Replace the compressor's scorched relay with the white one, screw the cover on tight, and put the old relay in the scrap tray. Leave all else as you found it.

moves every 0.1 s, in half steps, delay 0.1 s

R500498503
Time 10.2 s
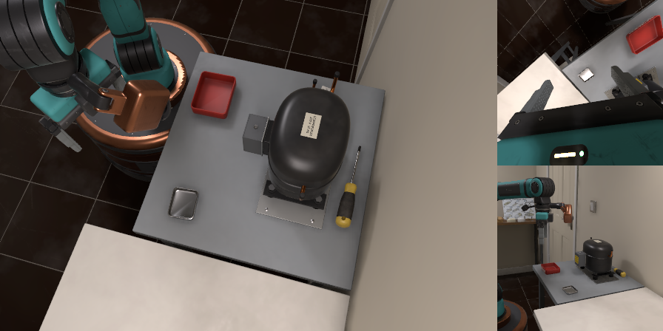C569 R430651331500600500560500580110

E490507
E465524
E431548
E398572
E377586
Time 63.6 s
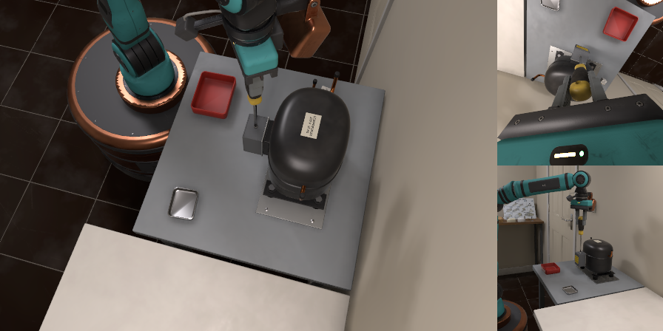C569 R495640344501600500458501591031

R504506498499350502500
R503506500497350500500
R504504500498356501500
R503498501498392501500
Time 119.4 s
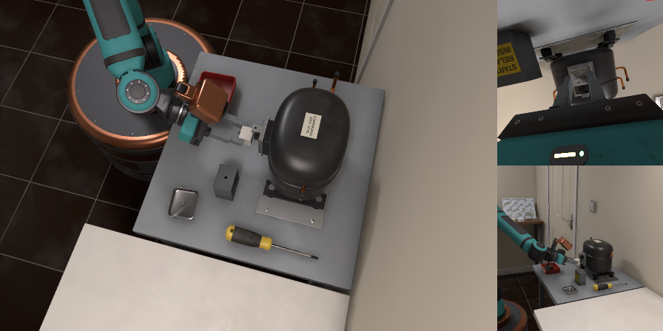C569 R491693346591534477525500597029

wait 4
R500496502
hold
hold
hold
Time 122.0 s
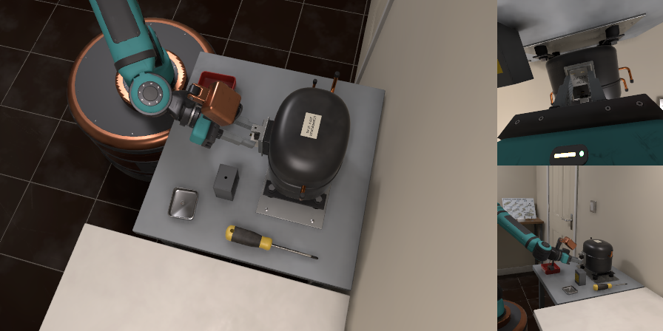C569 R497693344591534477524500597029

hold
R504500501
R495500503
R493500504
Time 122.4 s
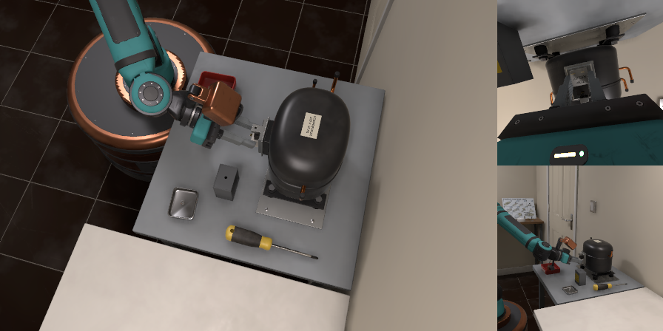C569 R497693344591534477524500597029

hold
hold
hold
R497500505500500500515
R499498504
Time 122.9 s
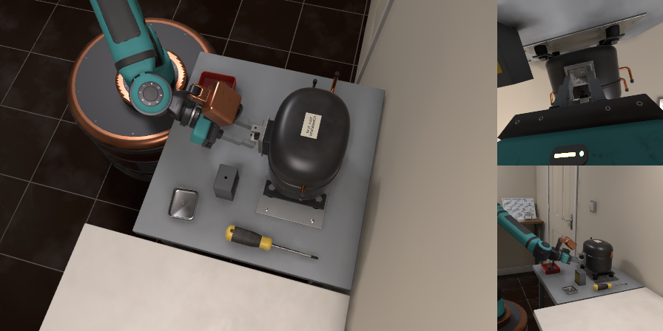C569 R497693344591534477524500597029

hold
R500496502
hold
R500498500
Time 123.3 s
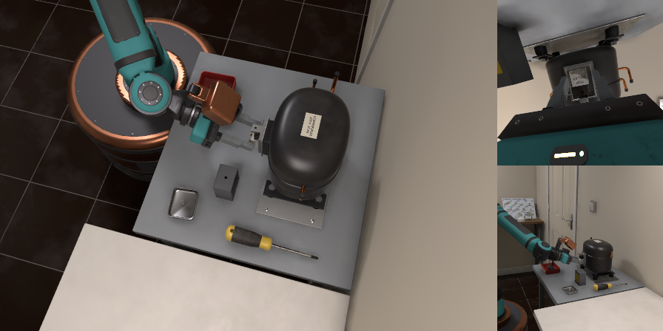C569 R497693344591534477525500597044

hold
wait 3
R479490507
R457482511500500500503
R423472514500500502500
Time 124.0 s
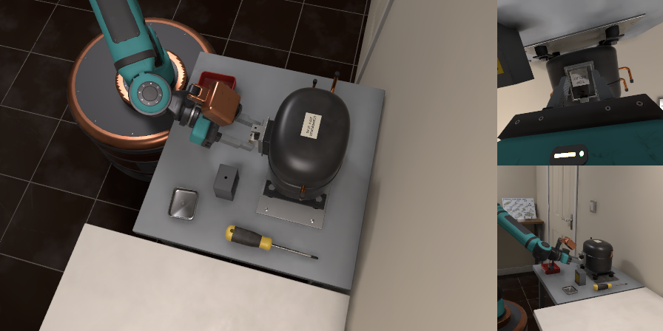C569 R496693345591534477525500597045

R400472505502500508513
R397490469506500523500
R405512427509500537512
R416530396512500548500
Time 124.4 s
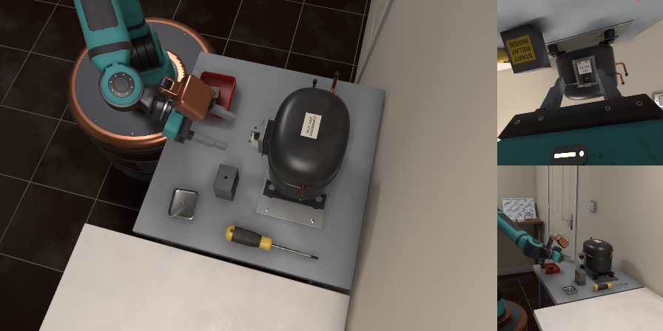C569 R481689344589540477524500597070

R426538389512500548500
R451536413510500539500
R481532441506502525500
R501522471
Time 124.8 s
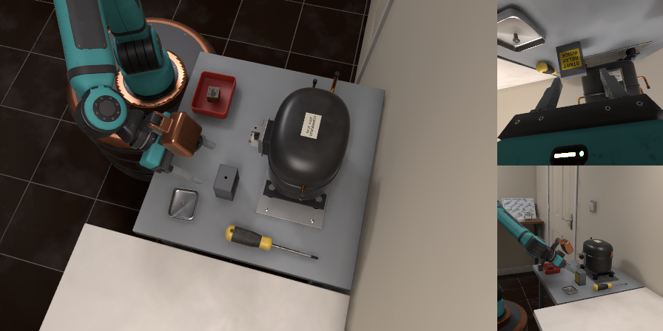C569 R471696327576562481524500597072

R505512488501502506503
hold
hold
hold
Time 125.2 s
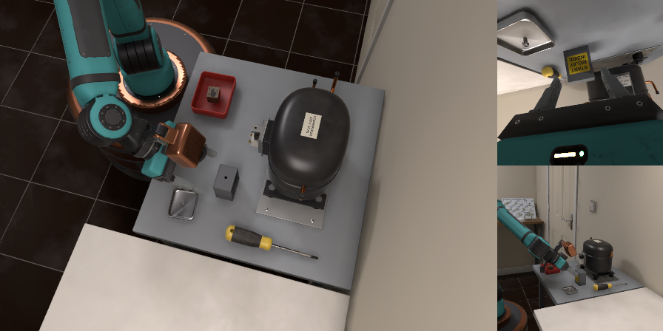C569 R471698325574564481525500597075

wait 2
R514510498498498501500
R528522495
R543536491
R549542490
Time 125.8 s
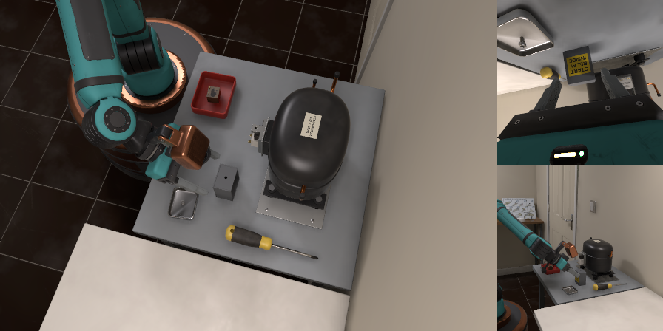C569 R474700324574564481524500597075

R549540490500500500500
R541534492
R528522495
hold
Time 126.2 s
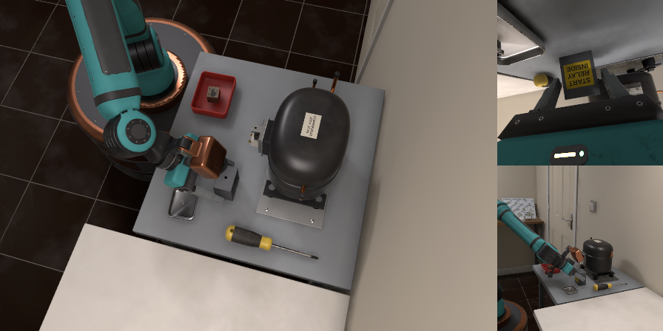C569 R482707322574564482524500597075

hold
R500498502
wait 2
R499498502500500500460
R499498502500500500460
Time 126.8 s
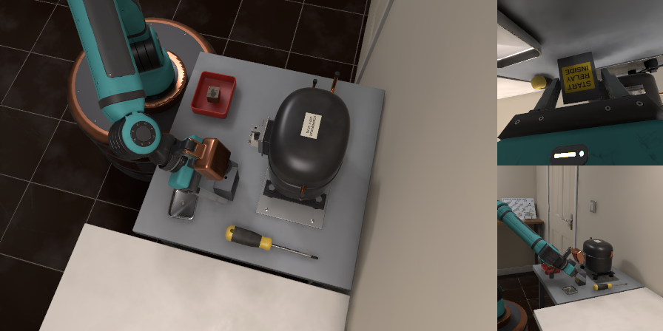C569 R482707322574564481524500597075

R499498502500500500460
R500496502500500500490
R500496502500500500490
R500496502500500500490
hold
R499498502
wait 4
R500478502
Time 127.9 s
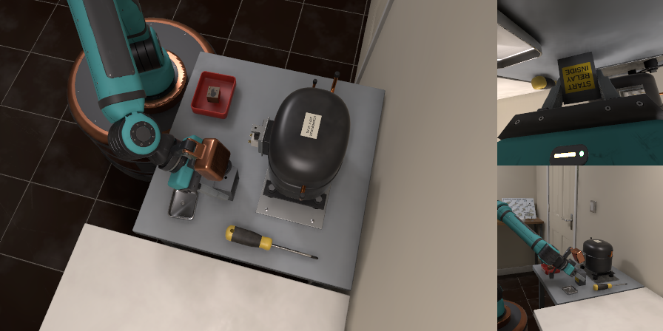C569 R482707322574564482524500597055

R501454504
R501424512
R502408526
R507420562
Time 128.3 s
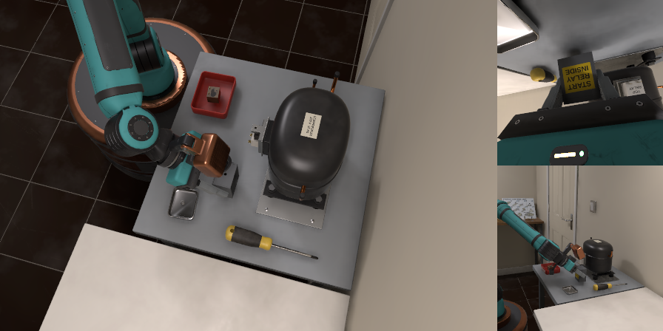C569 R482701323574564482524500597055

R512444596
R516466622
R516478622
R521486592500500500500
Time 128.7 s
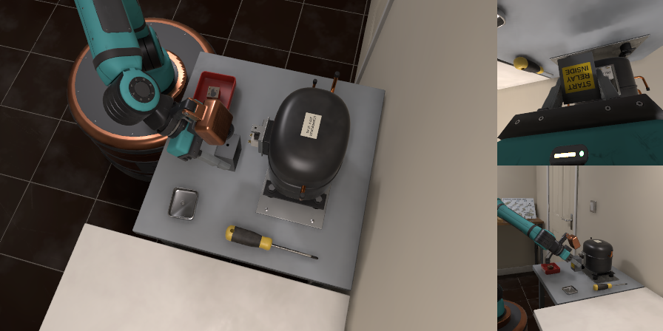C569 R485691339574564481524500597055

R527490557
R523494527
hold
hold
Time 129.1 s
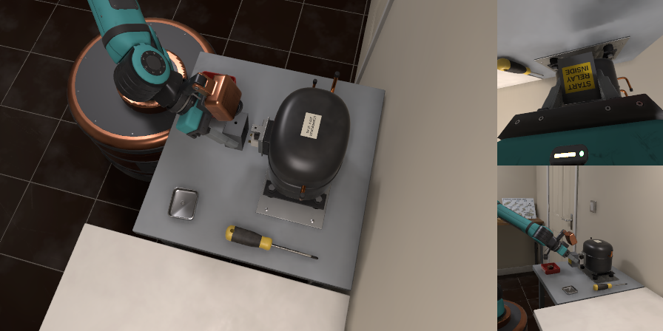C569 R488690346574565481524500597055

hold
hold
R512500497
R521500495
R531502492
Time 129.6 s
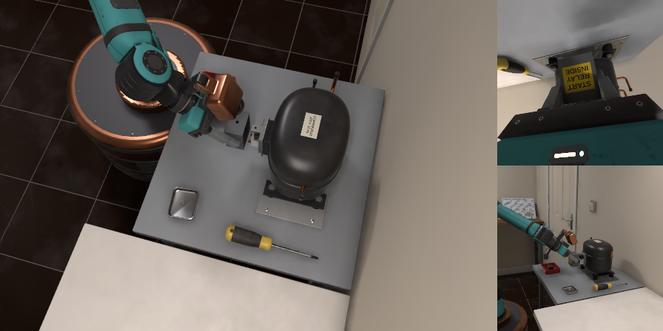C569 R489690346574564481524500597055

R529502493
R526500496
R520502497500500500500
R516500498
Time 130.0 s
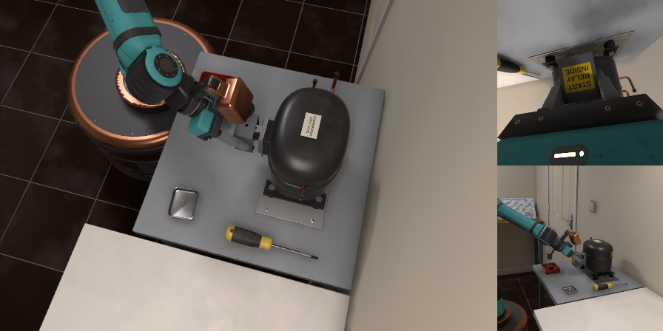C569 R494691345574565481524500597055

R512500499
R510498499
R508498500
R508498500
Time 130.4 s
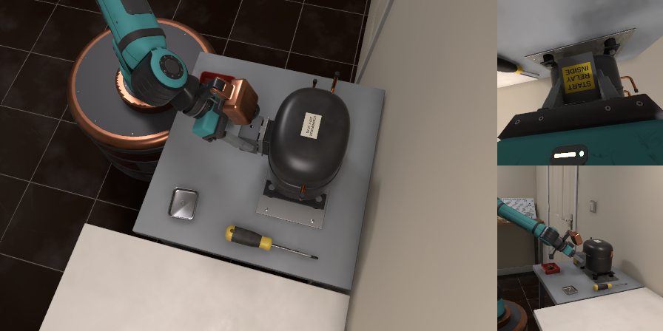C569 R496691344574565481524500597055

R508498498
R508498500
R508498498
R508498500
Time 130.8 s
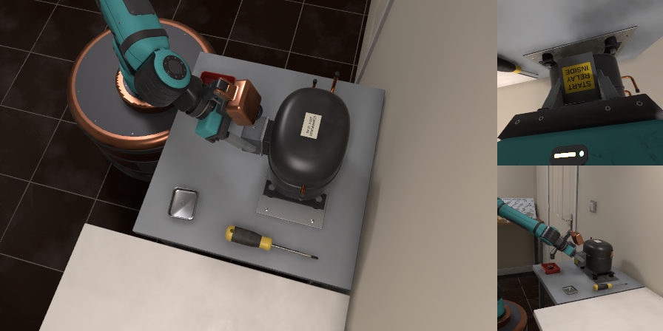C569 R498691344574565481524500597055

R508498498
R508498500
R510498499
hold
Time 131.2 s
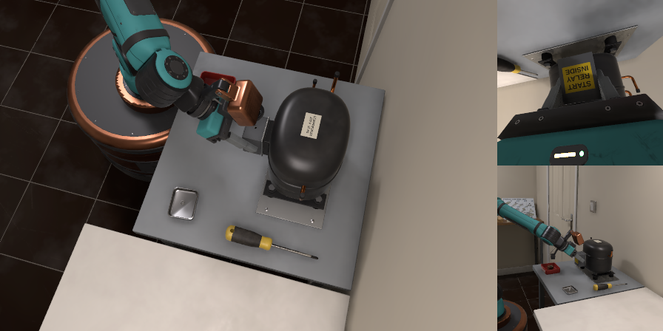C569 R498691344574565482524500597055

R510500498
hold
hold
R514500497
R516500496
